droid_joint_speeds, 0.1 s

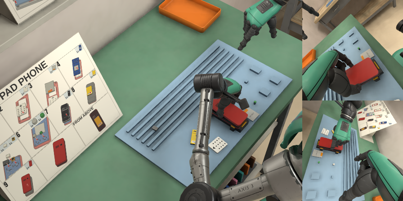R joints 91 75 -86 124 101 -57 -18, 398 -166 179, -2 -1 -100, 42 91 -2, 72, tips 15 -12 123, 15 106 124, 6 44 74, -10 40 67, -22 39 60. L joints 43 38 -54 114 74 -71 -32, 367 14 53, 0 0 -100, 1 100 0, 31, tips 14 -14 124, 15 -77 125, 6 -45 63, -10 -43 56, -22 -42 51. Torso joints 299. Base. Camera -29 835 1180, 41 -48 -78, -77 -64 -1

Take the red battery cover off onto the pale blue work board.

[0.00, 0.00, 0.00, 0.00, 0.00, 0.00, 0.00, 0.25, 0.000, 0.000, 0.000, 0.000, 0.000, 0.000, 0.000, 0.000, 0.000, 0.000, 0.000, 0.000, 0.000, 0.000, 0.000, 0.03, 0.00, 0.02, 0.04, 0.03, -0.04, 0.04, 0.83, 0.000, 0.000, 0.000, 0.000, 0.000, 0.000, 0.000, 0.000, 0.000, 0.000, 0.000, 0.000, 0.000, 0.000, 0.000, 0.000, 0.000, 0.000, 0.00]
